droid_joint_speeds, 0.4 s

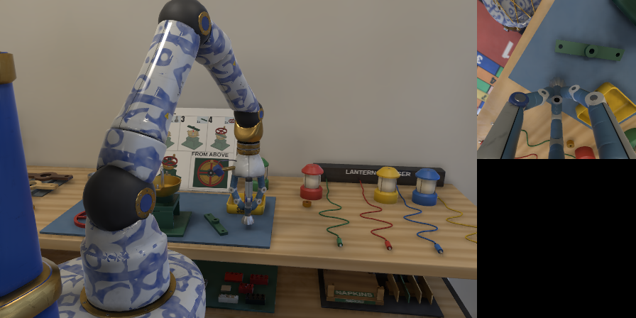R joints -1 31 -2 105 2 45 -31, 510 12 75, 0 0 -100, 87 49 0, 12, tips 0 -13 147, 13 7 146, -12 7 146. Torso joints 434. Base. Camera -398 -445 503, 85 45 -28, 47 -88 0

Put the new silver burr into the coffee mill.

[-0.16, -0.33, 0.07, -0.01, -0.05, 0.35, 0.04, 1.00, 0.000, 0.005, -0.005, -0.013, -0.008, -0.010, 0.008, -0.006, -0.006, 0.000, 0.000, 0.000, 0.000]
